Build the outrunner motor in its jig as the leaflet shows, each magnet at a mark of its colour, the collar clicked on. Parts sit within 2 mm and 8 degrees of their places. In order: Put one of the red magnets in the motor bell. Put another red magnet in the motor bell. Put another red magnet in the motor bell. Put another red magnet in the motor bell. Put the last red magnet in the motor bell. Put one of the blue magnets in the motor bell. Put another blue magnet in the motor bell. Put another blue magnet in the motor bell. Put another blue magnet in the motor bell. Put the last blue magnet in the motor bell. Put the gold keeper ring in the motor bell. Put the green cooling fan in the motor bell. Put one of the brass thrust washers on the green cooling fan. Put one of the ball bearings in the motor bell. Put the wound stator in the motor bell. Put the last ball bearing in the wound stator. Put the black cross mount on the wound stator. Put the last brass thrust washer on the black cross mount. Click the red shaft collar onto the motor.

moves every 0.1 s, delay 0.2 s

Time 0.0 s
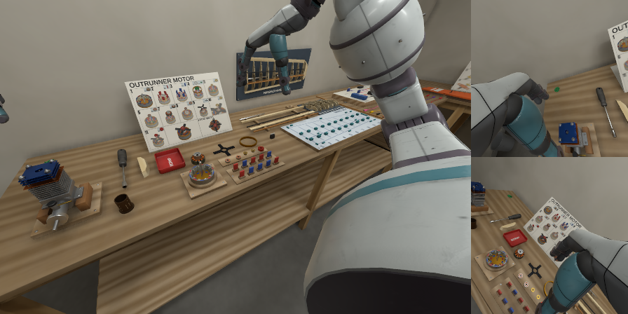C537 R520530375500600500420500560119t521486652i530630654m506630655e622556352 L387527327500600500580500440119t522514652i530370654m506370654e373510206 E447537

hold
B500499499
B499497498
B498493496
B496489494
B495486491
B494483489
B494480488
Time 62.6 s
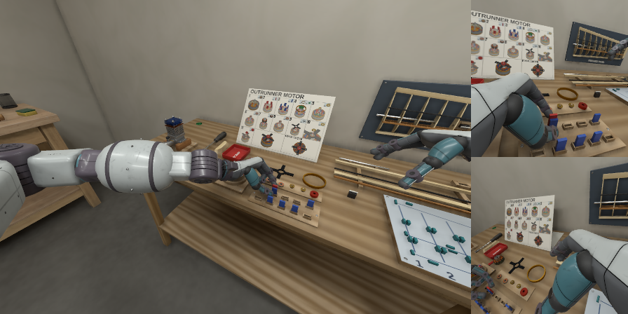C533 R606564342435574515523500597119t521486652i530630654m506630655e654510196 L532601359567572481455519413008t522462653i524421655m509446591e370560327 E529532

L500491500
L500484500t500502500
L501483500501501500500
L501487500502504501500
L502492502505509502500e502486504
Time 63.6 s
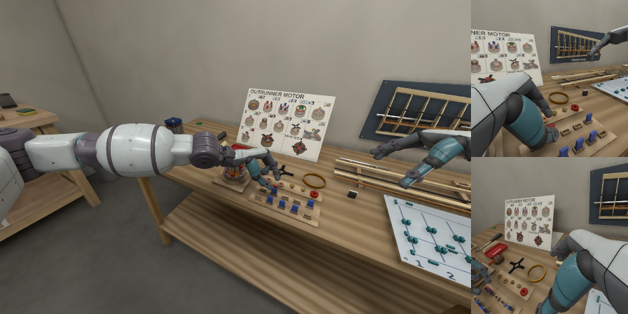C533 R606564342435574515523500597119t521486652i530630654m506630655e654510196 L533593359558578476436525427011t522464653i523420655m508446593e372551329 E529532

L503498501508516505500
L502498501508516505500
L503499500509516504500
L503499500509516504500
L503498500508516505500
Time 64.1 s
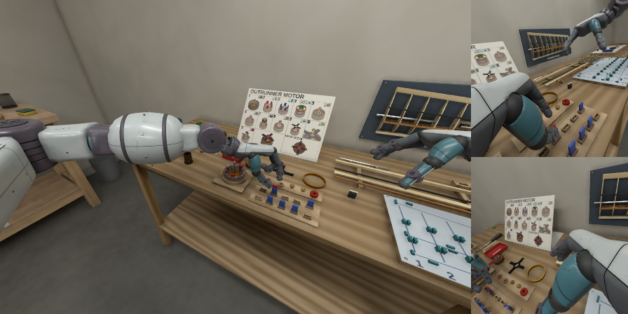C533 R606564342435574515523500597119t521486652i530630654m506630655e654510196 L533592360543586474416529454011t522464653i523420655m508446593e377548333 E529532

L502498500508516505500
L502498500509516505500e515499509
L503499500509516505500
L503498499508516505500
L503499499508516505500
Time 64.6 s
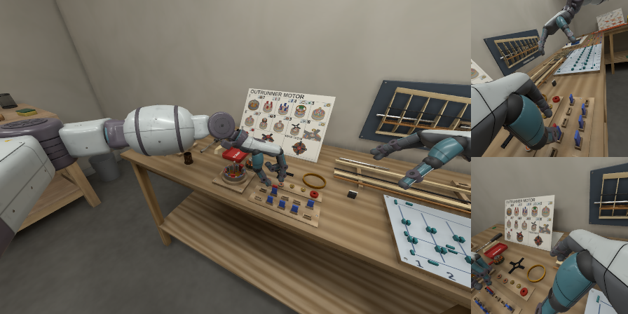C533 R606564342435574515523500597119t521486652i530630654m506630655e654511196 L534592360528593478404526486011t522464653i523420655m508446593e384549338 E529532

L503498500508516505500e518496510
L503498500508516505500
L503498499509516505500
L503498499509516504500
L503499499508515504500
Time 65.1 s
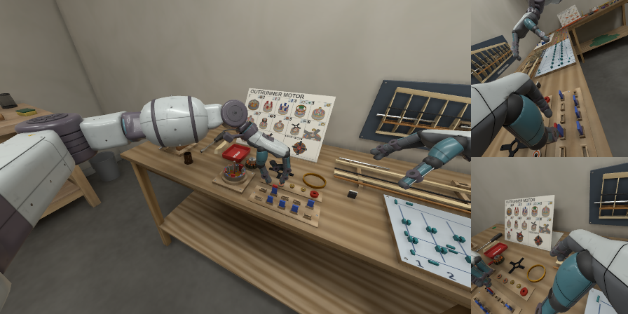C533 R606564342435574515523500597119t521486652i530630654m506630655e654510196 L535591360515598487403517519011t522464653i523420655m508446593e394548343 E529532

L502501500507514505500e516494507
L502505500504508503500
L501508500
L500507499500500500500
hold
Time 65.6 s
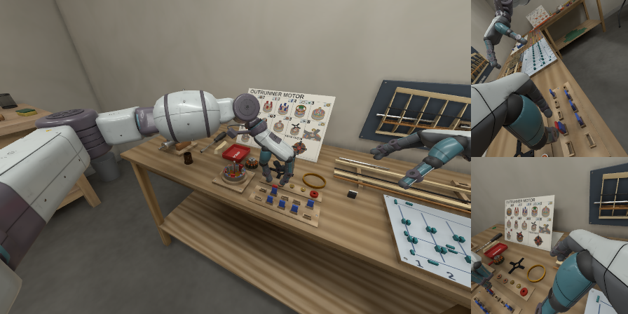C533 R606564342435574515523500597119t521486652i530630654m506630655e654510196 L536592360507600497409508541011t522464653i523420655m508446593e402546347 E529532

L500500500
hold
L500501500
L500505500
L501509500
L501510500
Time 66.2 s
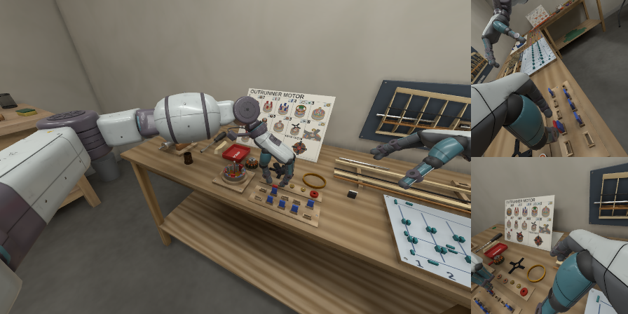C533 R606564342435574515523500597119t521486652i530630654m506630655e654510196 L536594360507600497409508541011t522464653i523420655m508446593e402547347 E529532

L500508500
L499505500
hold
L500500500
hold
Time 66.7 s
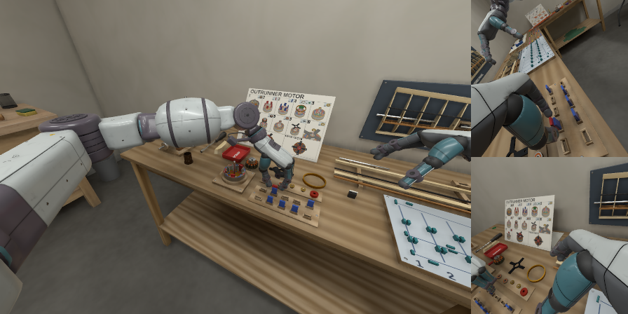C533 R606564342435574515523500597119t521486652i530630654m506630655e654510196 L536598360507600497409508541011t522464653i523420655m508446593e402549347 E529532

Lt500498500i501504500
Lt500495500i501506500
Li501506500
Lt500496500i501506500
Lt499500500i500502499
Lt500497499i500505498m500500499
Lt501493498i501507497m500501496
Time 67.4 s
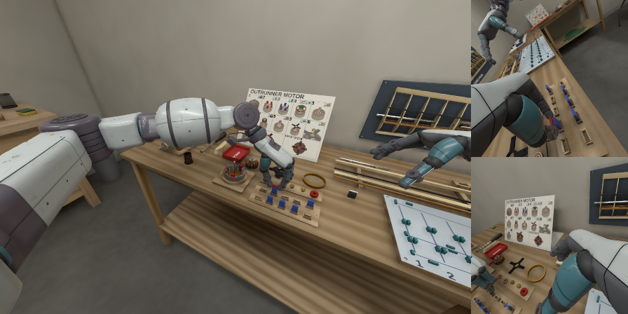C533 R606564342435574515523500597119t521486652i530630654m506630655e654510196 L536598360507600497409508541005t522461653i524425656m508446593e402549347 E529532

hold
Lm500500496
L500499499m500500496
L500498500m500500496
L500494501m500500496
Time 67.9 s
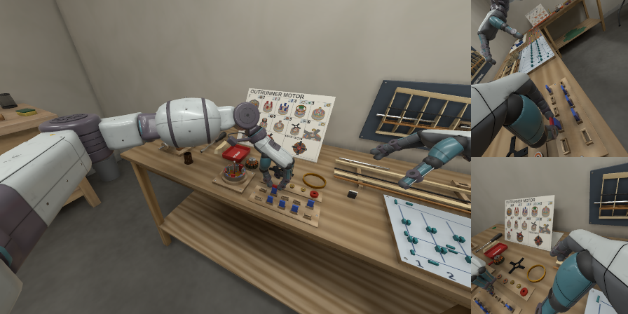C533 R606564342435574515523500597119t521486652i530630654m506630655e654510196 L536598360507600497409508541003t521461653i524427654m509447589e402549347 E529532

L499491501
L494492503m500500496e497493499
L489495506
L485497508m500500496
L484500507
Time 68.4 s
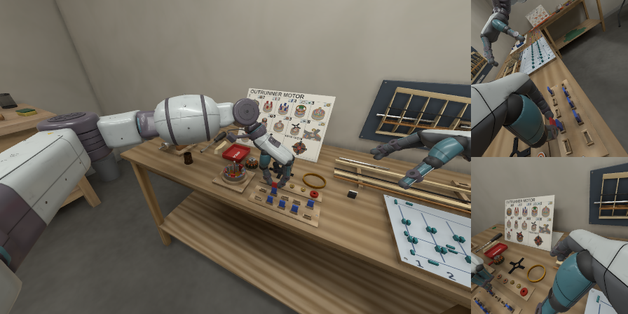C533 R606564342435574515523500597119t521486652i530630654m506630655e654510196 L535595360507600497409508541004t522460653i524427654m509446583e401548347 E529532

L485502504m500499498
L488503502
Lm500498499
L498500500500500501500
hold
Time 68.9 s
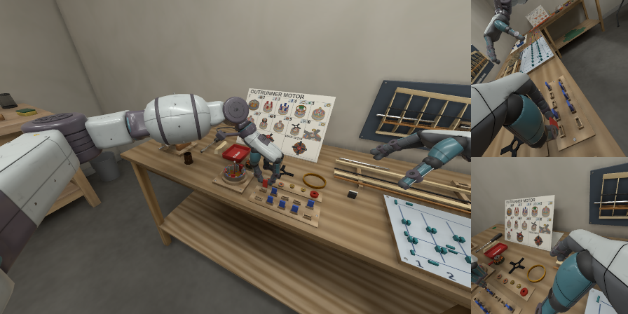C533 R606564342435574515523500597119t521486652i530630654m506630655e654511196 L527595363507600497409508541004t522460653i524427654m509446579e395548344 E529532

hold
hold
hold
hold
hold
L501502500501499502500
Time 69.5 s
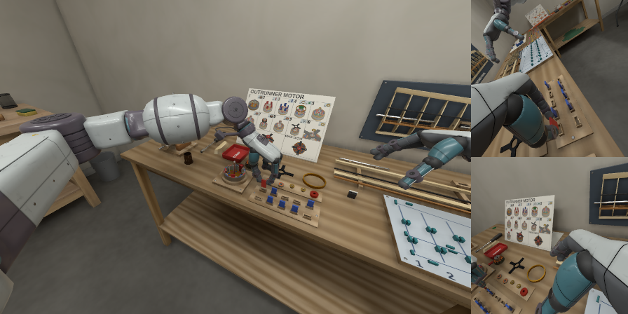C533 R606564342435574515523500597119t521486652i530630654m506630655e654510196 L527595363506600497409507541005t522460653i524427654m509444579e395548344 E529532

L502503501502497503500
L502504500501497503500
L500505500
L500505500500500500500
L500505500
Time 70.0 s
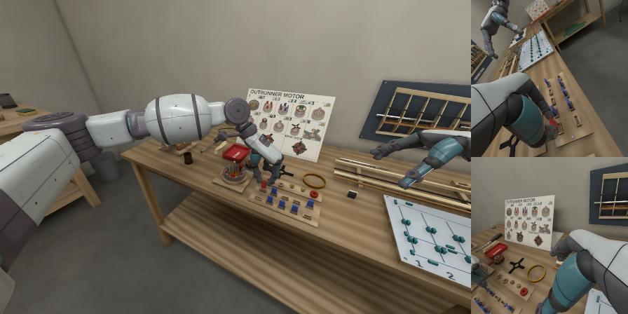C533 R606564342435574515523500597119t521486652i530630654m506630655e654510196 L527596363502600498408503539005t522460653i524427654m509444579e396547345 E529532

L500504500
L500504500
L500503500
L500503500
hold
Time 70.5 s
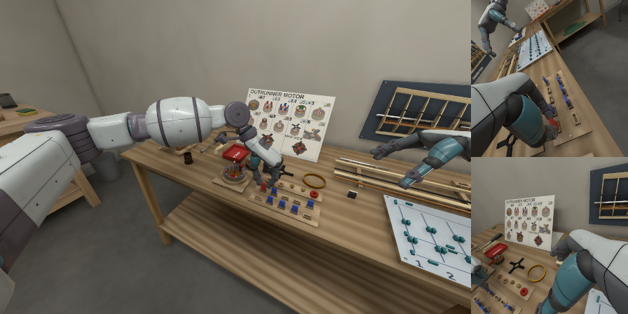C533 R606564342435574515523500597119t521486652i530630654m506630655e654510196 L527599363503600498408503539005t522460653i524427654m509444579e396548344 E529532

L500501500
hold
hold
Lt501494498i500504499
Lt500498500i500501500
Lt500501500i500499500
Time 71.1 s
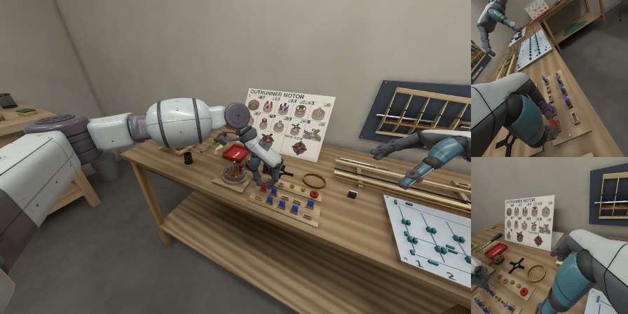C533 R606564342435574515523500597119t521486652i530630654m506630655e654510196 L527600363503600498408503539005t522460653i524426654m509444579e396549344 E529532

hold
Lt500501500
Lt500501500i500499500
Lt500501500
hold
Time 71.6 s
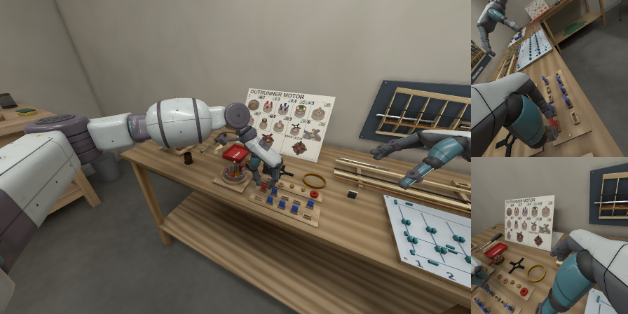C533 R606564342435574515523500597119t521486652i530630654m506630655e654510196 L527600363503600498408503539007t521462653i524425655m509444579e396549344 E529532

Li500499500
hold
Li500499500
hold
Li499498500
L500499500
L500492500e499493500
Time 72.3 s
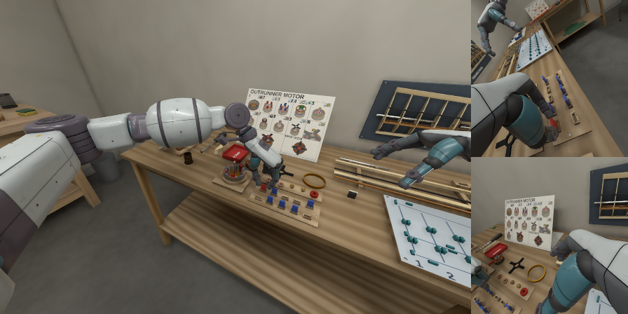C533 R606564342435574515523500597119t521486652i530630654m506630655e654510196 L527599363503600498408503539008t521463653i524424654m509444579e396549344 E529532

L500485500
L499485501499497500500m500500502
L498491501497494499500m500501506
L498496502495490498500i500499500m500503507
L499499502493486497500m500500506
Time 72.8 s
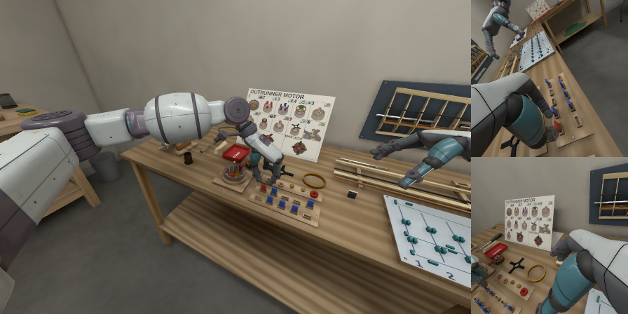C533 R606564342435574515523500597119t521486652i530630654m506630655e654511196 L527595364503600498407504537009t521463653i523422655m509444579e396546344 E529532

L498500501492484497500m500500503
L498500501492483497500m500500503
L498500501492483496500m500500503e485498492
L498500502492484496500
L498500502492484497500m500500503
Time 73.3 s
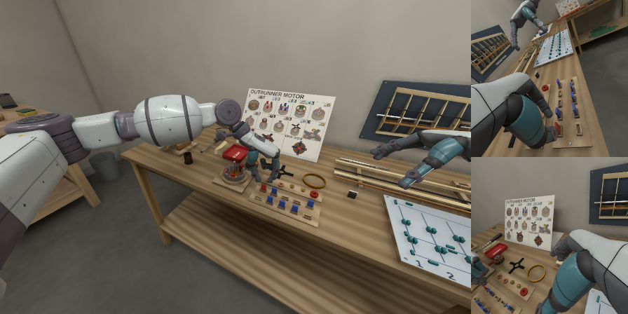C533 R606564342435574515523500597119t521486652i530630654m506630655e654511196 L526594364509599487401511511009t521463653i523421655m509446587e390547341 E529532

L498501501492483497500m500500503
L498501501492483497500
L497501501492484497500m500500502
L497500501493484496500
L498501500493483496500
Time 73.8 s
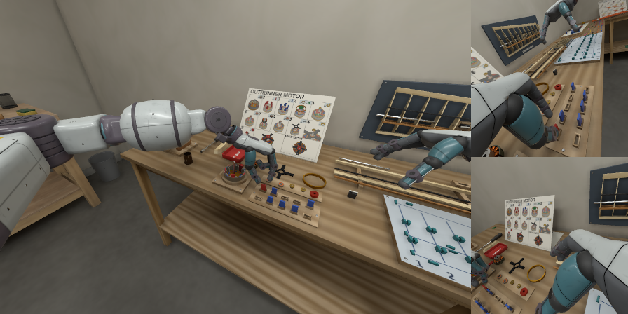C533 R606564342435574515523500597119t521486652i530630654m506630655e654511196 L526593364521595476404516478009t521463653i523421655m509446591e382547337 E529532

L498501500492483497500e488495492
L498500500492484497500
L498500501492484497500
L498502501492483497500
L498501500492483497500
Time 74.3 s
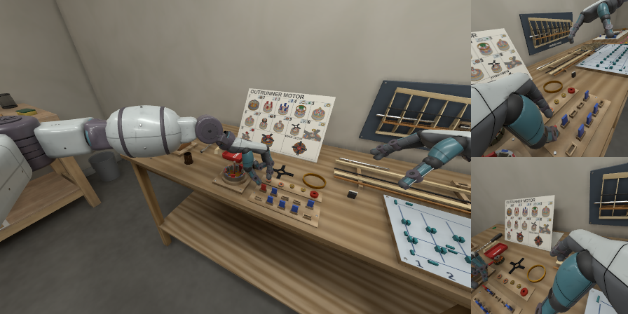C533 R606564342435574515523500597119t521486652i530630654m506630655e654511196 L525593364535589471416516447009t521463653i523421655m509446592e375546333 E529532

L497501500492484497500
L498501499492484497500
L498501499492483497500
L498501500492483497500
L498501500492483497500
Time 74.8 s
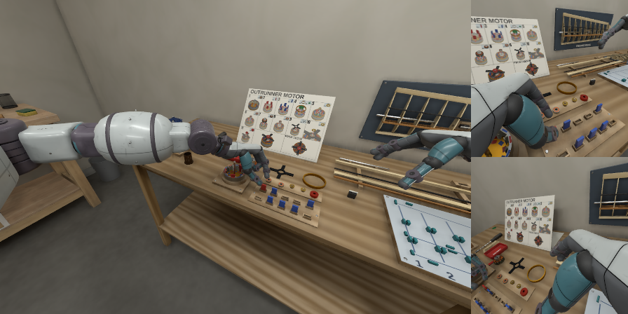C533 R606564342435574515523500597119t521486652i530630654m506630655e654511196 L525594364549582471438509422009t521463653i523421655m509446592e371546329 E529532

L498501500492484497500e496501497
L499502499493485497500
L499508500496490499500
L499515500498496500500
L499517501
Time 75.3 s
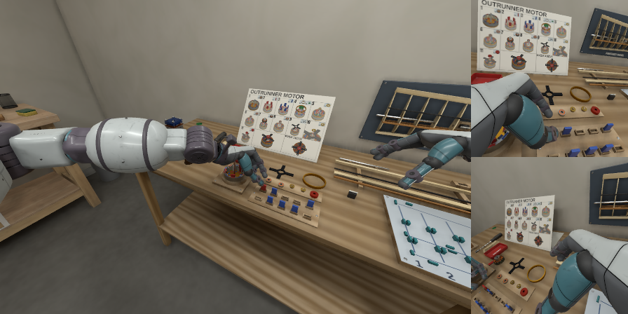C533 R606565342435574515523500597119t521486652i530630654m506630655e654511196 L524594365562575476464500407009t521463653i523421655m509446592e369548327 E529532

L499515500
L500509500
hold
hold
hold
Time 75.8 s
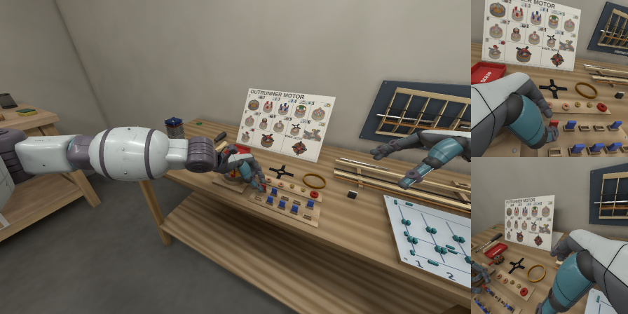C533 R606565342435574515523500597119t521486652i530630654m506630655e654511196 L524601365563574477468498405009t521463653i523421655m509446592e369551327 E529532

Lt500497500i500502500
L500500499t500495500i500504500
hold
Lt500496500i500504500
Lt500496500i500504500
Lt500496500i500504500
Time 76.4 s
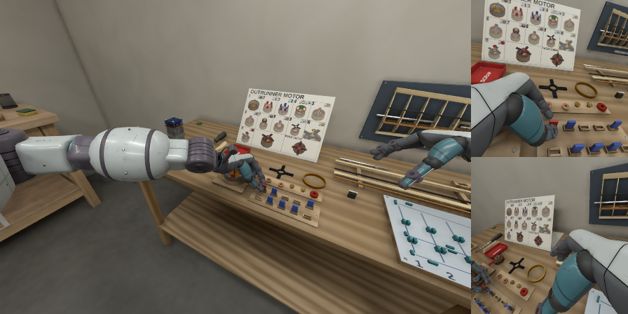C533 R606565342435574515523500597119t521486652i530630654m506630655e654511196 L524601365563574477468498405003t521458653i524425655m509446592e369551327 E529532

Lt500496500i501504500
Lt500496500i501504500
Lt500496500i501504500
Lt500501500i500503500
Lt500496498i500504498
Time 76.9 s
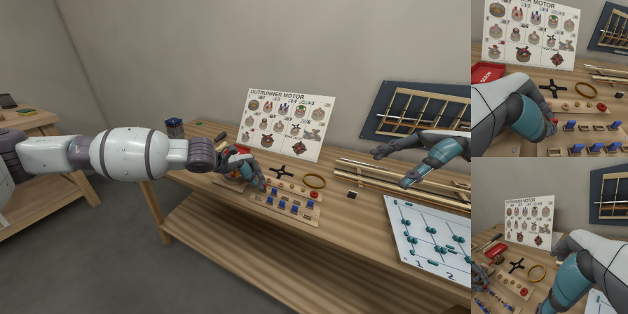C533 R606565342435574515523500597119t521486652i530630654m506630655e654511196 L524602365563574477468498405000t522453653i525430655m509446592e369551327 E529532

L500500500t501491497i501508497m500500497
Lt501486495i502511495m500501496
Li502510496
L500495500t501488496m500500496
L500486500m500500496
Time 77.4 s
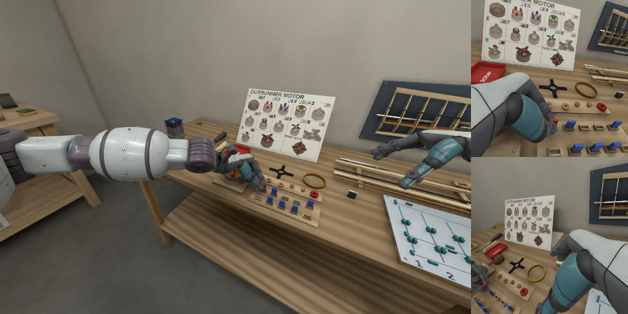C533 R606565342435574515523500597119t521486652i530630654m506630655e654511196 L524601365563574477468498405000t521452653i525432654m509447589e369551327 E529532

L500480501500505500500i501511497m500500496
L500480502500512500500m500500496e501488501
L501482503500516500500e503486503
L501483504500518500500i502511496m500500496
L501484503500519500500
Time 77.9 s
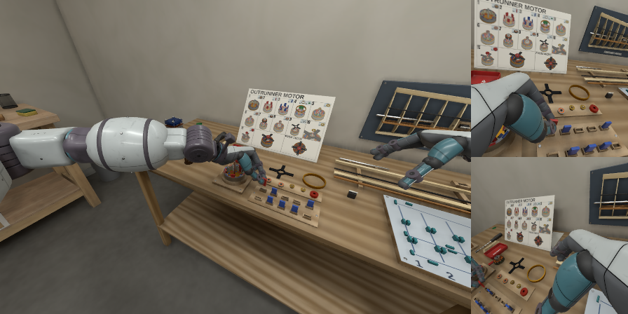C533 R606564342435574515523500597119t521486652i530630654m506630655e654511196 L524593365560575470457498410000t521452653i525432655m509447583e368547327 E529532

L501486503500518500500
L500486504500518500500t503489496m500498498
L499488505500518500500
L499488505499519500500
L498490505499519500500
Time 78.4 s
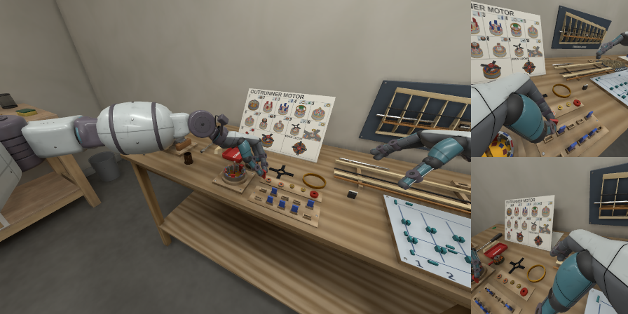C533 R606564342435574515523500597119t521486652i530630654m506630655e654510196 L524585366546575452429498429000t521452653i525432654m509446580e372545330 E529532

L498490506500518500500e519501513
L497491507500518500500
L496492507500519500500
L495494508499519500500
L495495508499518500500
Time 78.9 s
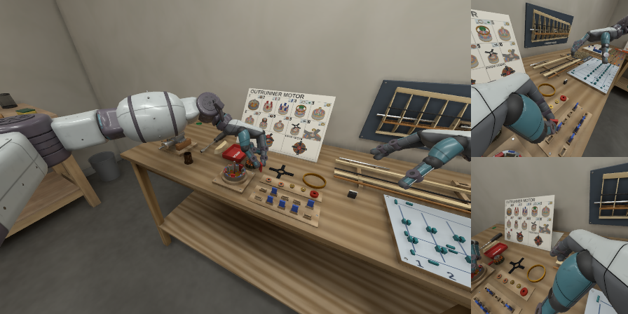C533 R606564342435574515523500597119t521486652i530630654m506630655e654510196 L521579368527575439409498458000t521452652i525432654m509445579e381546337 E529532

L495496509500518501500
L494497509500518501500e527499513
L493498509500518500500e528498513
L493500509500519501500e529499512
L492501510500519501500e532500513
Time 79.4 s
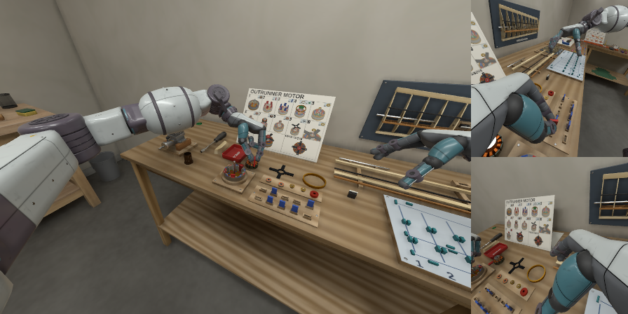C533 R606564342435574515523500597119t521486652i530630654m506630655e654510196 L517577372505575434400499490000t521452652i525433654m509445579e395548344 E529532

L492502511500519501500
L491505512500518501500
L491513510500514501500
L492522509500508502500
L494525506
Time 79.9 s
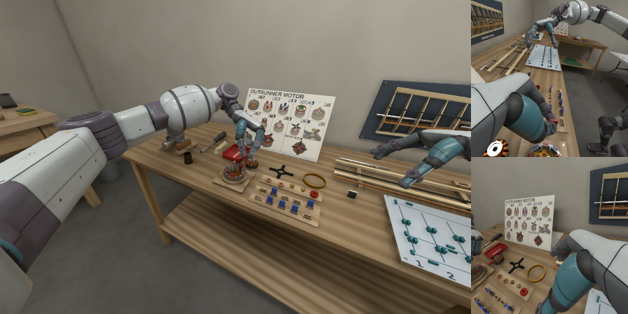C533 R606564342435574515523500597119t521486652i530630654m506630655e654510196 L511578378484575435403499524000t521452652i525433654m509445579e410549350 E529532

L497522503e502506500
L499514500e500502500
L500506499
hold
hold
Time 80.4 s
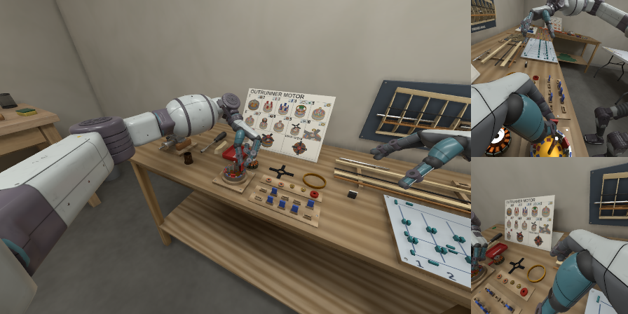C533 R606564342435574515523500597119t521486652i530630654m506630655e654510196 L509588380479574436404498528000t521452652i525433654m509445579e414552351 E529532

hold
L499503500
L499506500500499500500
L499507500
L500507500500499500500
L500506500
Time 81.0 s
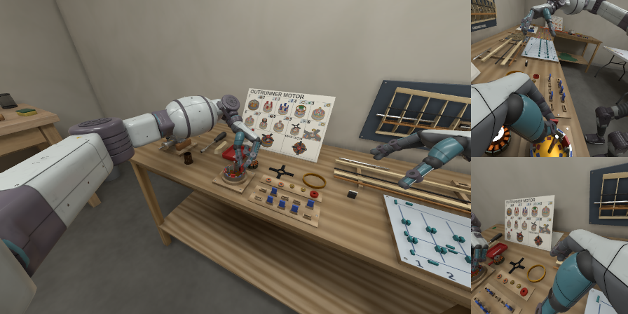C533 R606564342435574515523500597119t521486652i530630654m506630655e654510196 L509590380480574436404498527000t521452652i525433654m509445579e414553350 E529532

L500504500
L501502499
L502502499
L501503499
L501504500
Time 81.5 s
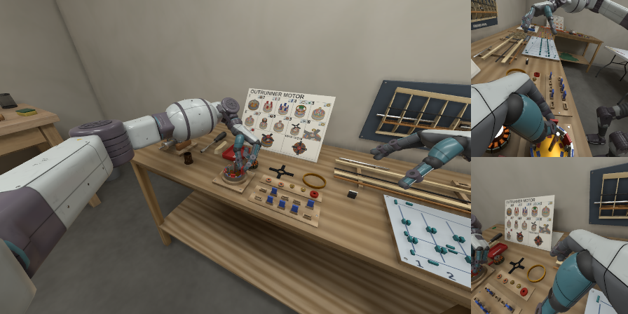C533 R606564342435574515523500597119t521486652i530630654m506630655e654510196 L509592380480574436404497527000t521452652i525433654m509445579e413554350 E529532

L500505500
L499506500
L499506500
L500505500
L500503500
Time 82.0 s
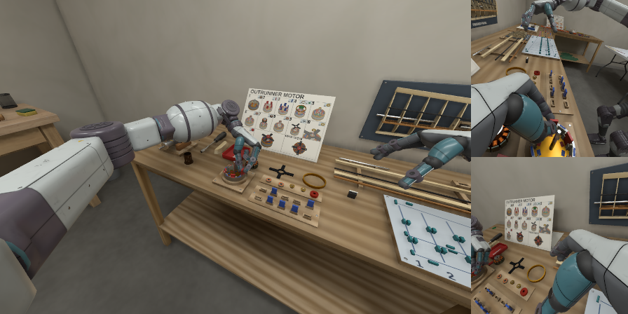C533 R606564342435574515523500597119t521486652i530630654m506630655e654510196 L509595380480574436404498527000t521452652i525433654m509445579e413556350 E529532

hold
hold
Lt502491497i501507497
Lt501497499i500503499
Lt500501500i500499500
hold
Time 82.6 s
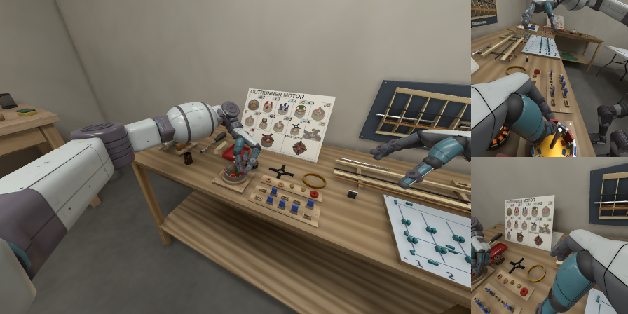C533 R606564342435574515523500597119t521486652i530630654m506630655e654510196 L509596380480574436404498527000t521452652i525432654m509445579e413556350 E529532

Lt500501500i500499500
Lt500501500i500499500
Li500499500
Li500499500
hold
